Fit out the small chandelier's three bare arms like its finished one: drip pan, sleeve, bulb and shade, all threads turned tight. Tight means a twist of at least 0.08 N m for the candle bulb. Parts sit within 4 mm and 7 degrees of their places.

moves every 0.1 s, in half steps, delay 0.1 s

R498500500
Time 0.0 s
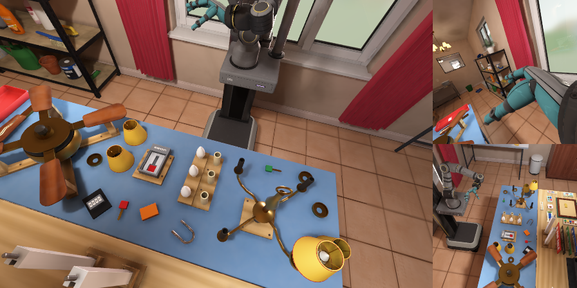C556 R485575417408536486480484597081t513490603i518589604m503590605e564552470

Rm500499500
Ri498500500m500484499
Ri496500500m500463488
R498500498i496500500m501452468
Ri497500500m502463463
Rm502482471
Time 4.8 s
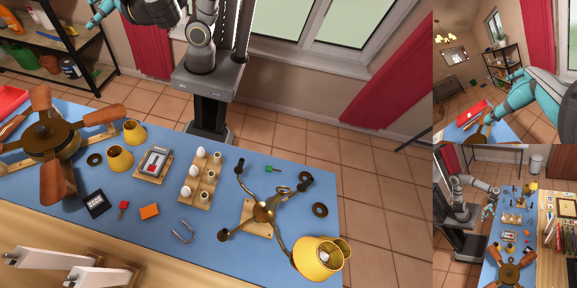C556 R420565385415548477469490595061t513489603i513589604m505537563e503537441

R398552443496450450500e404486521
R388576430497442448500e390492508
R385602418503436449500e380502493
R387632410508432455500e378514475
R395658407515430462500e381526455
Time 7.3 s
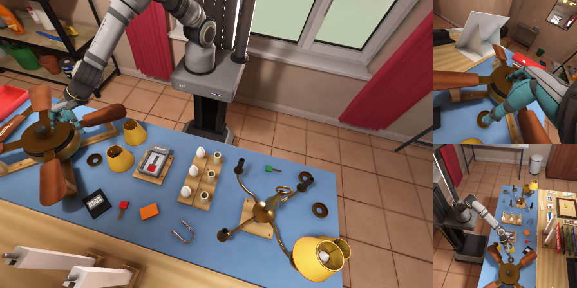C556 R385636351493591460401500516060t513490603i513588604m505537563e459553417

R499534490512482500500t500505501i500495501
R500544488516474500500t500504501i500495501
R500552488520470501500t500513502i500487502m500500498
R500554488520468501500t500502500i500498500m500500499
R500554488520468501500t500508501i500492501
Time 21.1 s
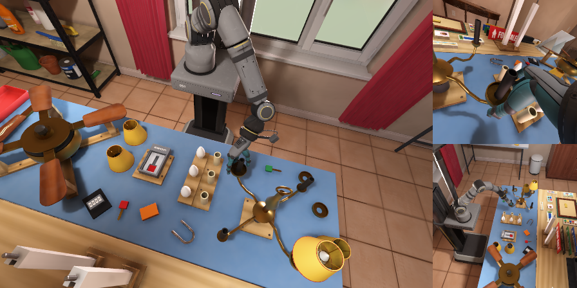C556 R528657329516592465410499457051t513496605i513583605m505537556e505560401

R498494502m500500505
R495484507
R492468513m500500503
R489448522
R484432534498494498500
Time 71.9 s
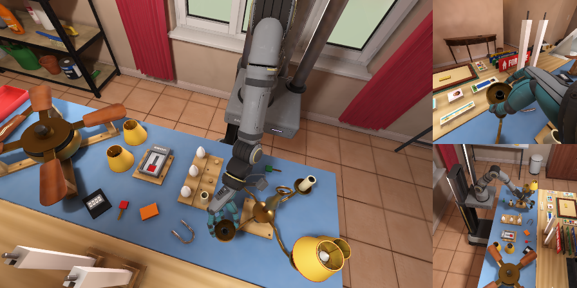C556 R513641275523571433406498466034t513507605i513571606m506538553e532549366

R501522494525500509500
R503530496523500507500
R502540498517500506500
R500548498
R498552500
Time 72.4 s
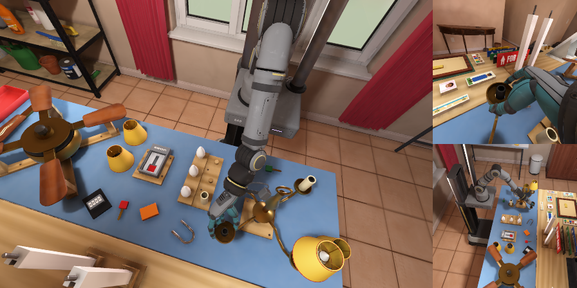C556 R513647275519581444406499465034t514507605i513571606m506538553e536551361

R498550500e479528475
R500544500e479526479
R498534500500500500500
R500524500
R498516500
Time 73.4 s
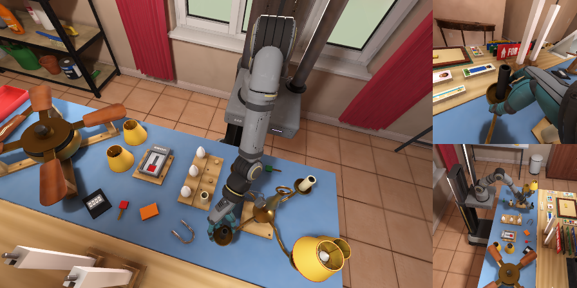C556 R513657275519582445406499465034t513507605i513571606m506538553e533557357

Rt500507500i500493500
Rt501500500i500499500
Rt500499500i500501500
Rt500498500i500502500
Rt500498500i500502500
Rt500497500i500503500
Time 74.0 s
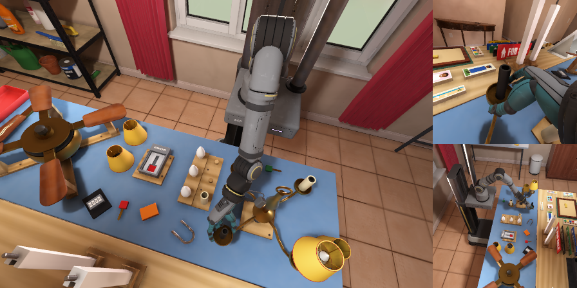C556 R513657275519582445406499465038t513505605i513573606m506538553e533557357

Rt500493500i500507500m500499503
Rm500499506
Rm500498506
Rm500500505
R499494504m500500504
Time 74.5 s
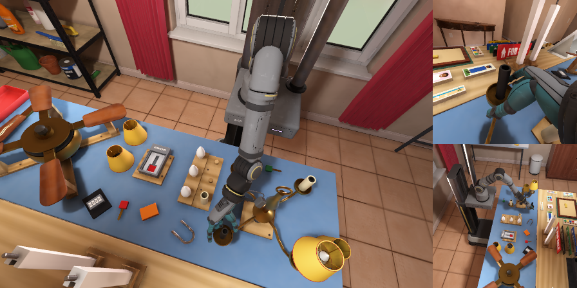C556 R513657275519582445406499465048t513498605i513580606m506536559e533557357

R495486511t499500500
R492472519
R488456530
R473442538500498500500
R447436543
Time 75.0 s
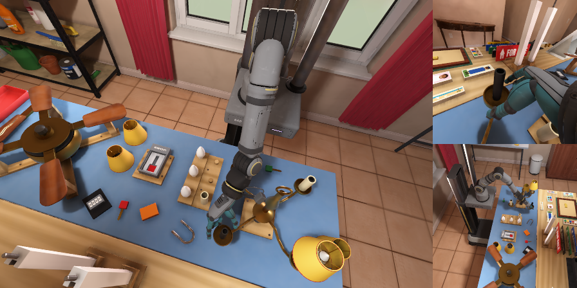C556 R512653278519582445406499465048t513498605i513580606m506536562e533552362

R416446537502496500500
R387464527502496500500
R365482519502496500500
R356496523502496500500
R366504542502496500500
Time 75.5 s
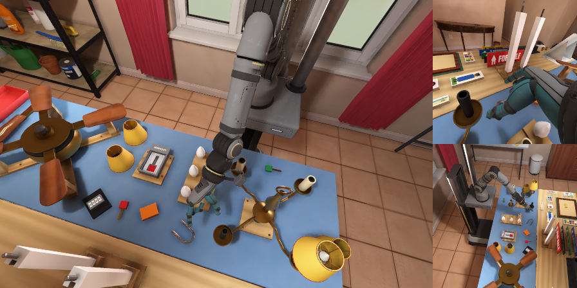C556 R493644284520582446407499463048t513498605i513580606m506536562e524549370

R388508573502496500500
R431510602500496500500
R482510623500496500500
R529508627500494500500
R564510623
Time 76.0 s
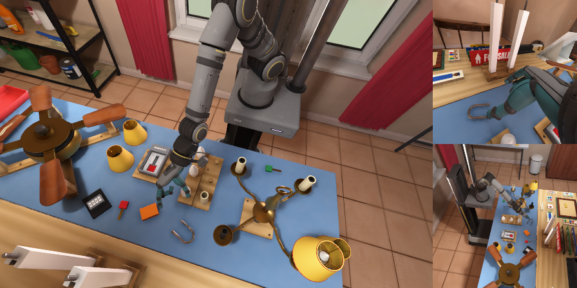C556 R477646302522582448408499460048t513498605i513580606m506536562e512549386

R580520603502494500500
R580534576
R566542544
R544542516502498500500
R526534501
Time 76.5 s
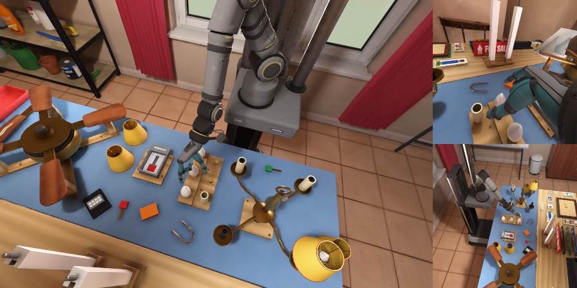C556 R491651318523583449409499458048t513498605i513580606m506536562e515546390

R511524494
R505514495
R501506496
hold
hold
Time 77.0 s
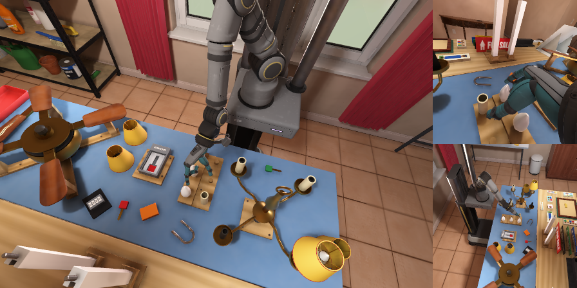C556 R494655318523583449410499457048t513498605i513580606m506536562e513548388

hold
R503506492t500505500i500496500
R508514483t500510500i500490500
R513526474t500511500i500490500
R516534468t500502500i500499500
R517550461t500507500i500495500m500500499e466546456
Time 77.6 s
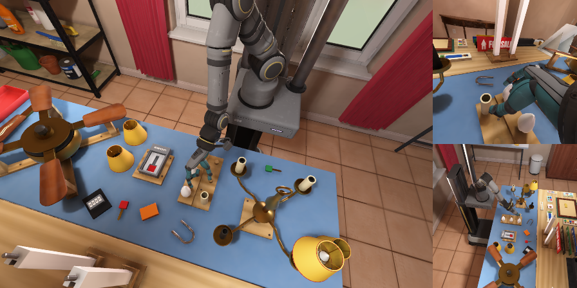C556 R495659314524583449410500457034t513507605i513571606m506536562e511550384

R519562457t500502500i500497500m499500501
R516562466i500498500
R511552476i500499500
R505536489t501507499i501493499m500500499
R501522496t500501500i500499500m500501500
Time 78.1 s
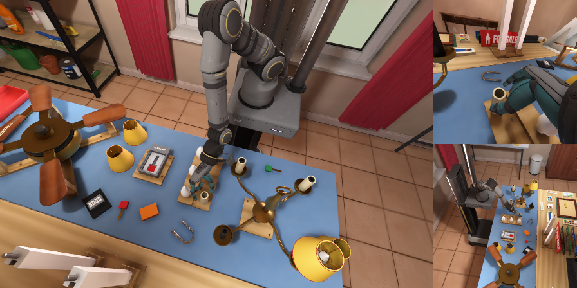C556 R498669308524583449410500457029t513510605i513568606m505536562e504560376

hold
R500504500t500497500
hold
hold
R500500500
hold
hold
R502500500
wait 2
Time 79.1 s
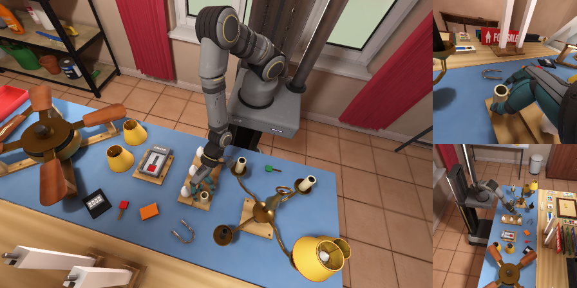C556 R498671308523583449410499457030t513510604i513568606m505537563e504562375

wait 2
Rt500506500i500495499
Rt500512500i500489499
Rt500512500i500488500
Rt500511500i500489500
Rt500502500i500497500
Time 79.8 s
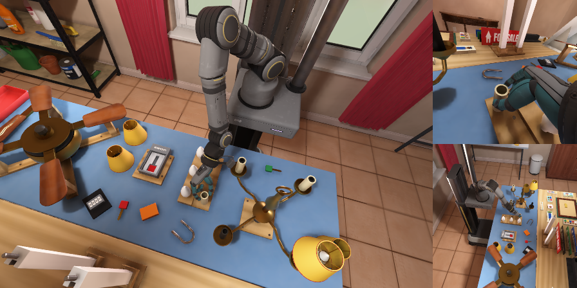C556 R498671308523583449410499457014t513521605i513558606m505537562e504562375

Rt500506498i501494498m500500498
Rt501511497i502489497m500500497
Rt501513496i502488496
R500494500t501513497i501487497m500500497
R500484500
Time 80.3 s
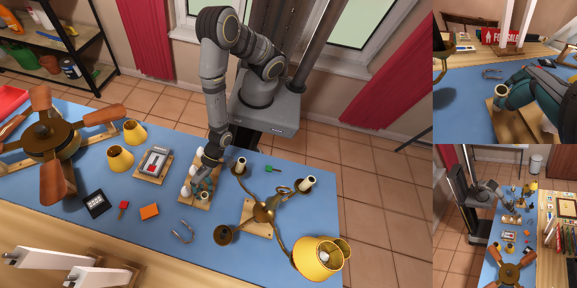C556 R498671308523583449410499457012t513522604i513556605m505537559e504561375

R500466500500500498500m500500497
R498446500i502487496
R501426494498502498500
R508408483494504497500m500500498
R516394468489508495500
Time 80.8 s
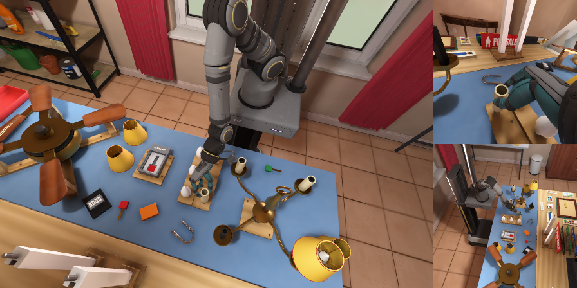C556 R499660307524582448409500458012t513522604i513556605m505537556e510553379

R522386453487510494500
R529384440485512492500t501514496m500500498
R533384429483512492500
R536386423483512492500
R538390418483512494500
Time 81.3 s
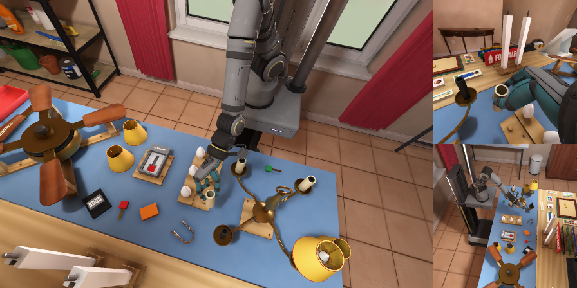C556 R504637295523575438406500466012t513522604i513556605m505537554e526542383

R540400418483512494500
R538416420485510494500
R532446433487508496500
R522484451490506497500
R513510472
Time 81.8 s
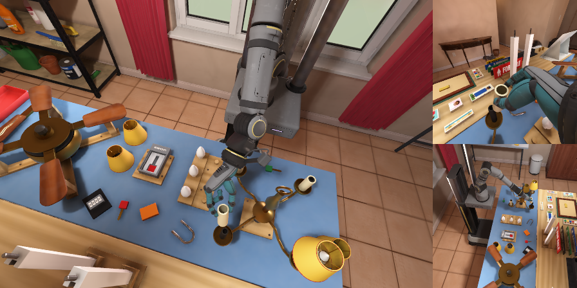C556 R511622281521568430404500472012t513522604i513556605m505537554e533541381

R504518485
R501514494498502500500
R500508498
hold
hold
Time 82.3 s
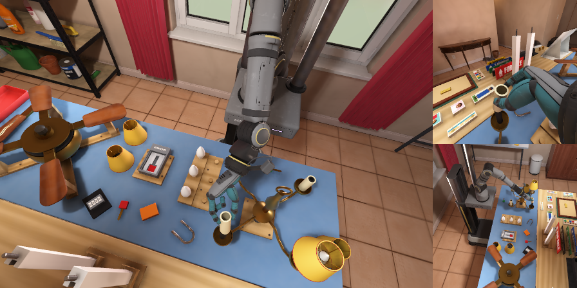C556 R511624279520567428404500473012t513522604i513556605m505537554e531542379

hold
R500504502
R502508502498500500500
R504510503496500501500
R504512501
R502512500
